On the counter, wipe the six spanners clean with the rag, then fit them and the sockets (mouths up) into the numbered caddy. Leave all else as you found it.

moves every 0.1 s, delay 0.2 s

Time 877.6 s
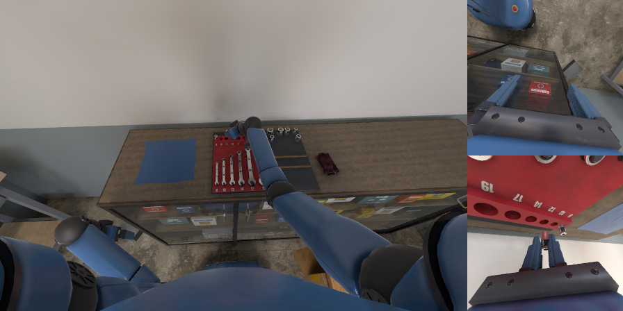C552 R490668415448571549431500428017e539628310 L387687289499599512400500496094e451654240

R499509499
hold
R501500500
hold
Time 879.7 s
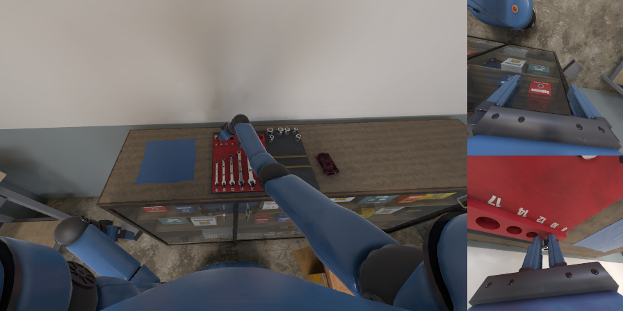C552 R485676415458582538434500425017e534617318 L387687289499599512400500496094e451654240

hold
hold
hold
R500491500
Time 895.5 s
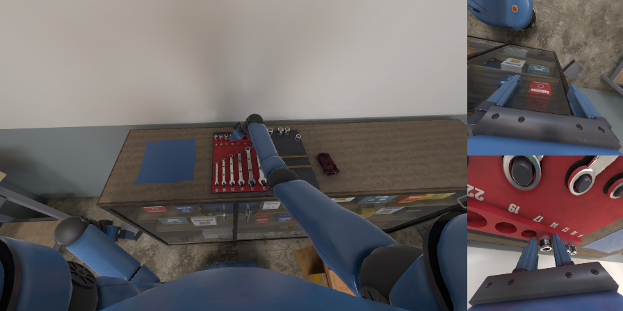C552 R500676416457582538433500425028e541621316 L387687289499599512400500496094e451654240

R500492500
R501481500500500500509
R508478499
R520482499500502500500
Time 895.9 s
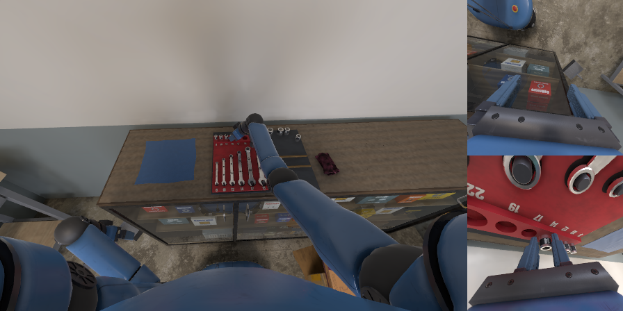C552 R500674416457582538433500425028e542621316 L387687289499599512400500496094e451654240

R537489500500504500500
R553496501500505500500
R562500501500505500500
R564501500500506500500
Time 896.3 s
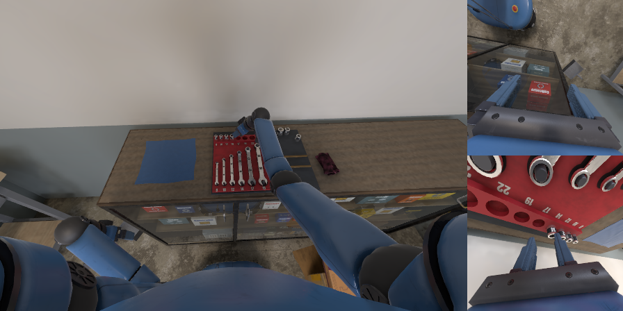C552 R513667416459582540430500428037e549625314 L387687289499599512400500496094e451654240

R564500500500506500500
R563500500500506500500
R563500500500506500500
R563500501500506500500
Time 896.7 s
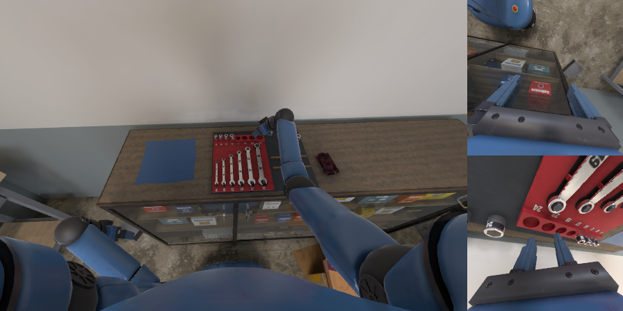C552 R540667417463582543424500435037e560627312 L387687289499599512400500496094e451654240

R564499501500506499500
R564500500499506499500
R562500500500506500500
R559500500500505500500
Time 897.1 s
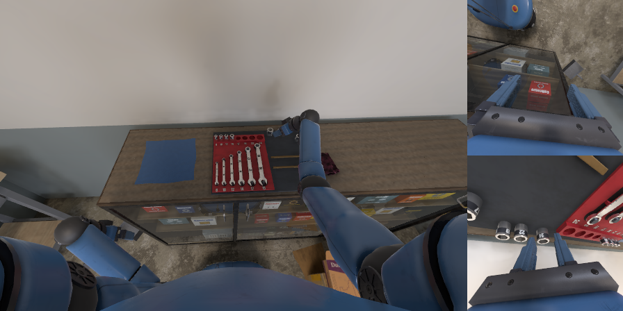C552 R569667417467582546419500442037e572625312 L387687289499599512400500496094e451654240

R546503500500504500500
R529507500500503500500
R515507500
R505502500500501499500
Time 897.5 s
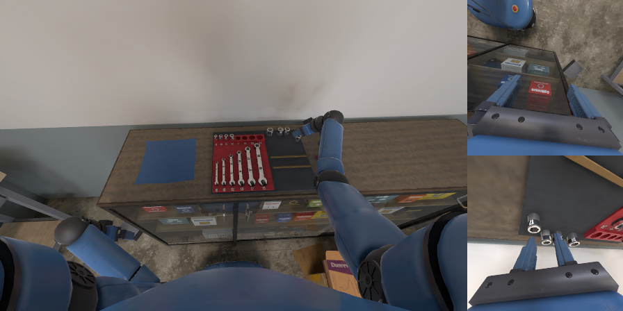C552 R591668417469582548415499447037e581620314 L387687289499599512400500496094e451654240

hold
hold
R499508500
R499517500
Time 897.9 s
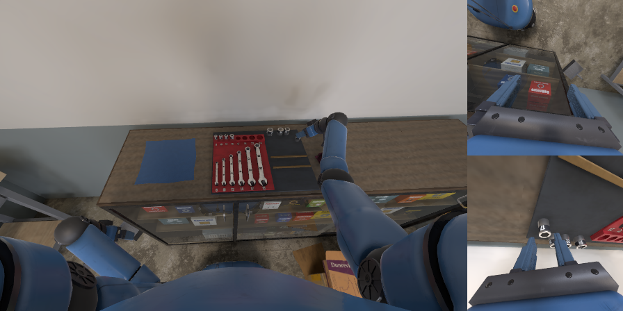C552 R594670417471582548414500448037e582619314 L387687289499599512400500496094e451654240

R500519500
R500515500500500500463
R500508500
R500502500
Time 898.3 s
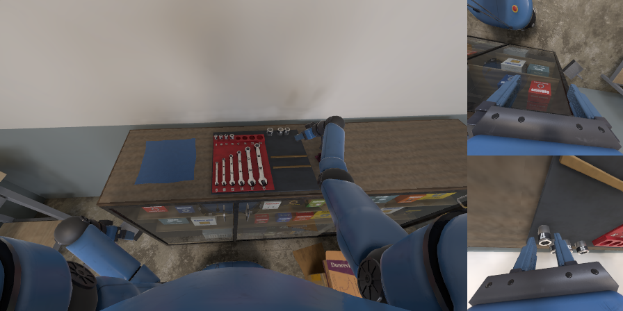C552 R593676417471583548414500448037e582619315 L387687289499599512400500496094e451654240

hold
hold
hold
R500498500
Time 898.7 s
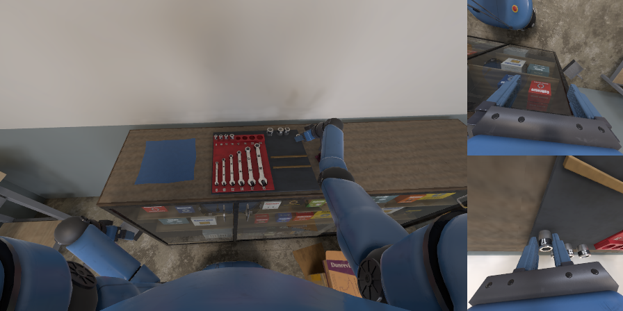C552 R594678417471583548414500448026e582618315 L387687289499599512400500496094e451654240

R500488500
R500476499
R499469499
R495468500
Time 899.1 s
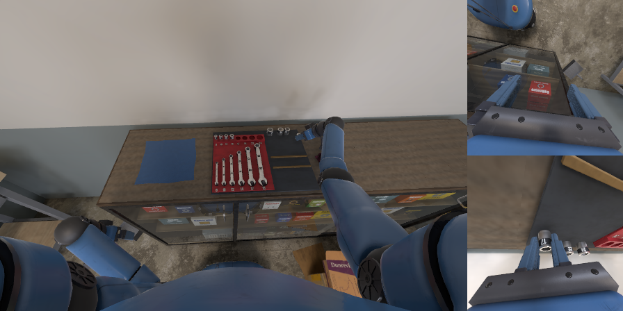C552 R593673417471583548414500448026e582619314 L387687289499599512400500496094e451654240

R479477500501498501500
R461489500502495502500
R448498500503494502500
R441500500503494502500
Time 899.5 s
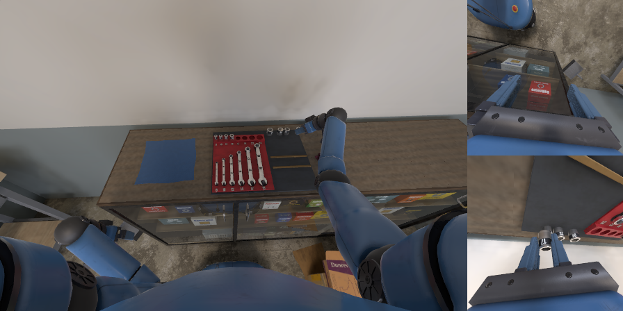C552 R582663417467581548417500445026e578622313 L387687289499599512400500496094e451654240

R439502500503494502500
R440503500503494503500
R440503499502494503500
R440502499503494503500
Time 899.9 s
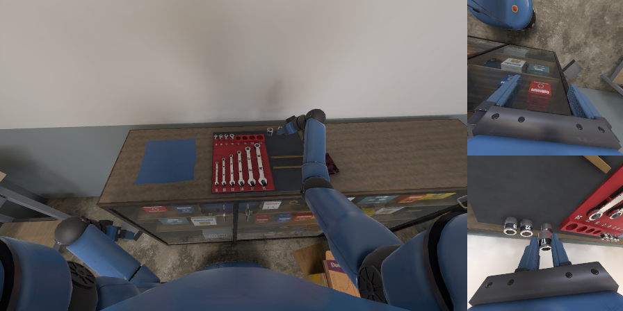C552 R559664417461578549421500438026e567628310 L387687289499599512400500496094e451654240

R440502499503493502500
R440503499503493502500
R440502499503494503500
R443503499502494503500
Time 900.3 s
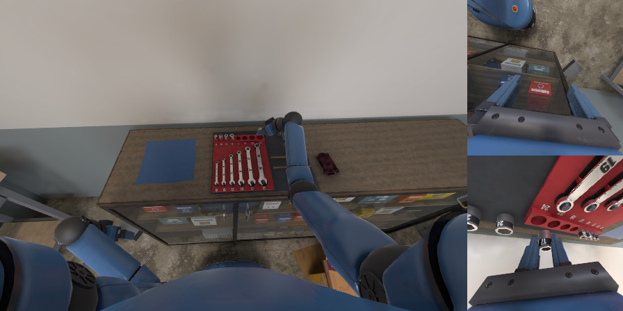C552 R532665417454575548428500431026e557630309 L387687289499599512400500496094e451654240

R455505499502495502500
R468507500502497501500
R483512499
R494513499
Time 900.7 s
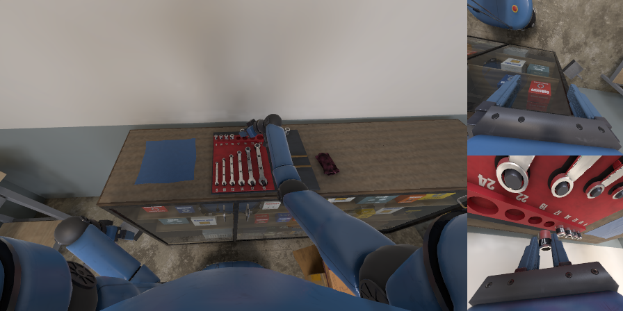C552 R511668416449572546433500426026e550629310 L387687289499599512400500496094e451654240

R499509499
hold
hold
hold
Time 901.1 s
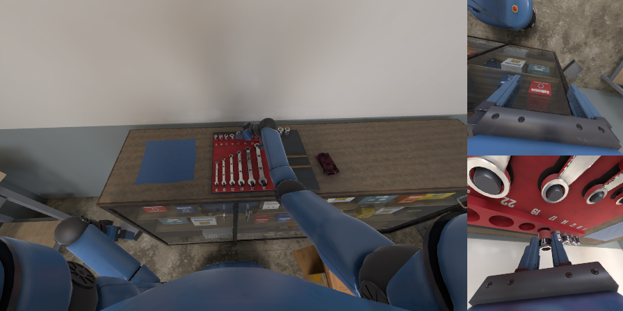C552 R509672416449572546433500426026e549629310 L387687289499599512400500496094e451654240

R500501500500499500500
R500503500
R501504499
R502502498
R501501498499500499500
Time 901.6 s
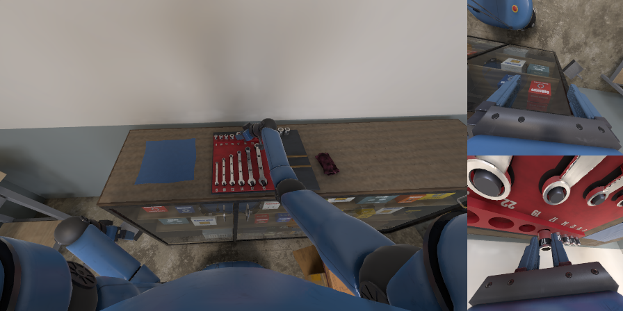C552 R510673416448572546434500425026e549629310 L387687289499599512400500496094e451654240

R500501500496500496500
R498502501494500493500
R498503501493500491500
R499504501494500493500
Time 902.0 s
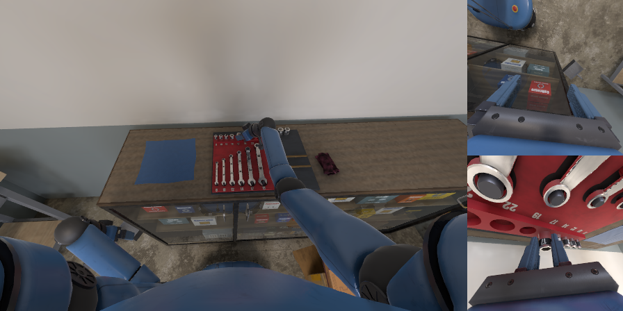C552 R509674416452577542434500425026e547626312 L387687289499599512400500496094e451654240

R499504500
R500503500
R501501499500500500500
hold
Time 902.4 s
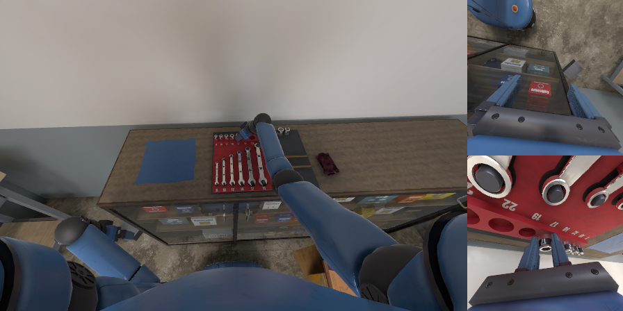C552 R509676417457582538434500425026e546623315 L387687289499599512400500496094e451654240

hold
hold
R499500500500500500510
R499500500500500500505
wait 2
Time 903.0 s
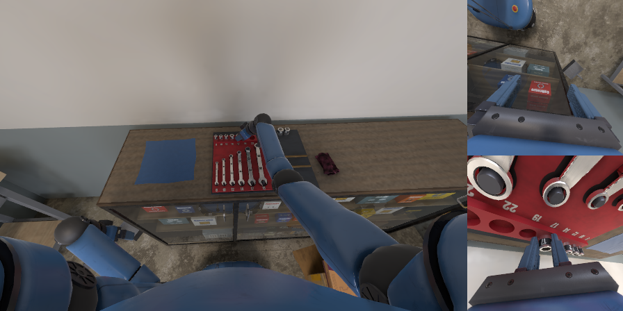C552 R509676417458582538434500425026e546623316 L387687289499599512400500496094e451654240

hold
hold
R501494500
R501483500
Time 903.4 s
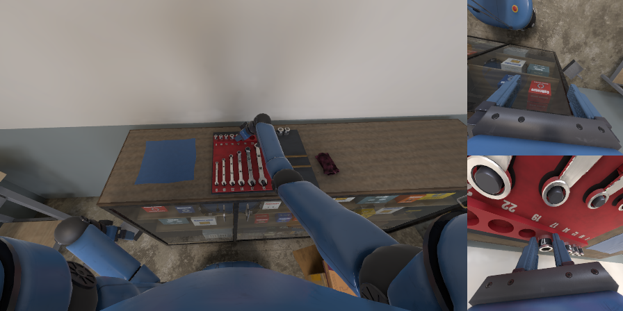C552 R509676417458582537434500425031e546622316 L387687289499599512400500496094e451654240

R505478500500501500508
R513481502500503500500
R527488505500507500500
R543494509500511500500
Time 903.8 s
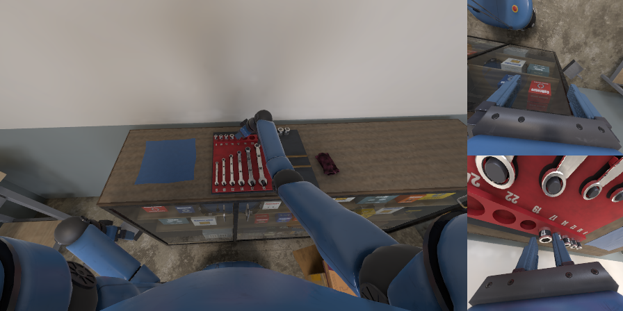C552 R511669417458582538433500426031e547623315 L387687289499599512400500496094e451654240

R554498511500513500500
R558499511500514500500
R559500511500514500500
R558500511500514500500
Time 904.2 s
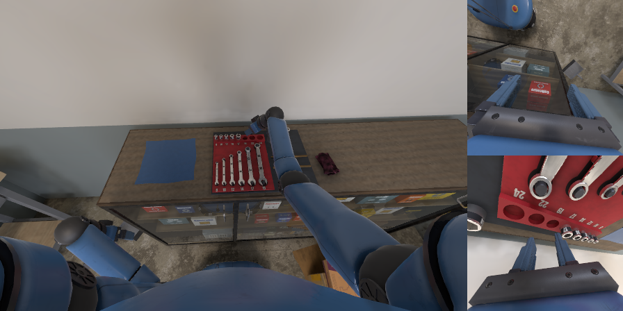C552 R530667421465582545421500438039e555624315 L387687289499599512400500496094e451654240

R558499511500514500500
R558499511500514500500
R557500511500514499500
R555500510500514499500
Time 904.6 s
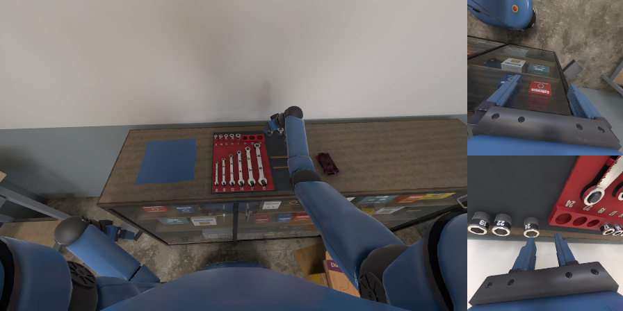C552 R556667426475582551410499456039e564621317 L387687289499599512400500496094e451654240

R546503508500511500500
R530506505500507500500
R515507502500504500500
R505504501
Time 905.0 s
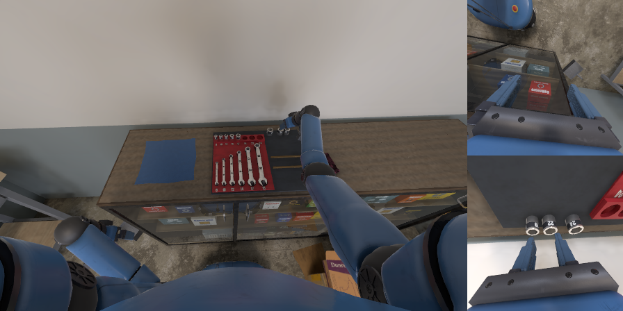C552 R578668430484582554404499473039e571616320 L387687289499599512400500496094e451654240

hold
hold
hold
R500508499500500499500
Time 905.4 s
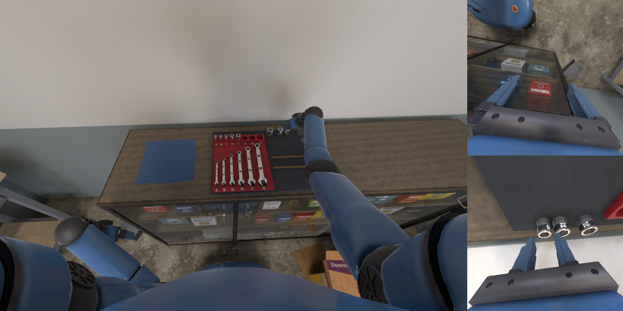C552 R580670430486582555403499476039e572615320 L387687289499599512400500496094e451654240

R500516499
R500518500
R500515501500500500461
R500516500
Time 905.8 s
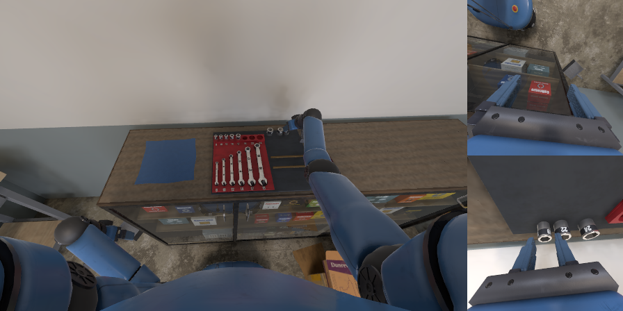C552 R580674430486582555403500475039e572615321 L387687289499599512400500496094e451654241

hold
hold
hold
hold
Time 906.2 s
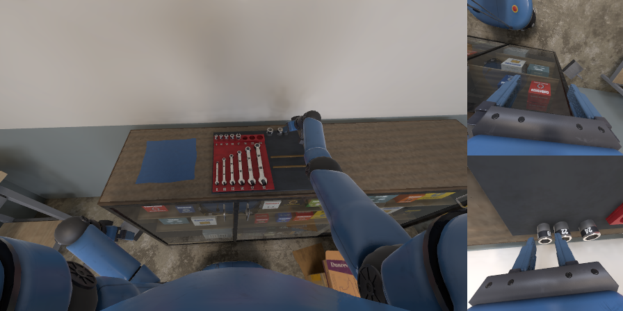C552 R580674432484581556403499475034e572614323 L387687290499599513400500496094e451654242

R501503504500500500500
R501503503499500501514
hold
hold
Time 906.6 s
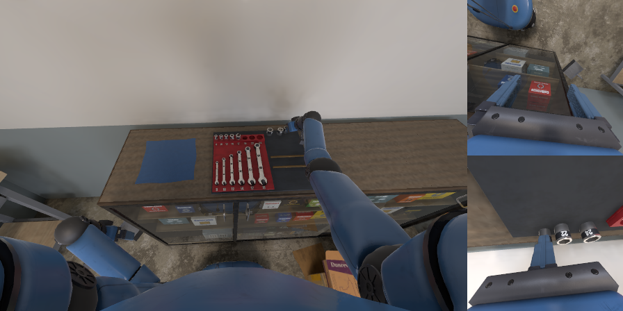C552 R580674431484582556403499475000e572615322 L387687290499599512400500496094e451654241

L500500500
hold
hold
hold
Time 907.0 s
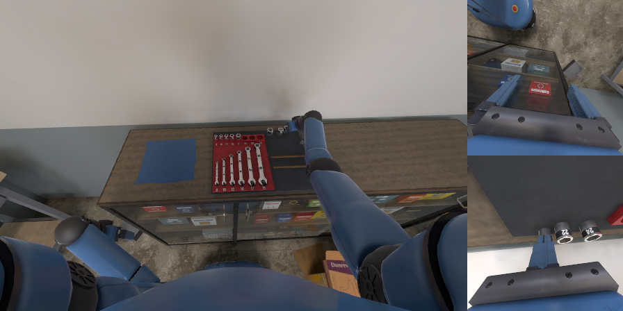C552 R581674431485582556403499475014e573614322 L387687290499599512400500496094e451654241

hold
hold
hold
hold
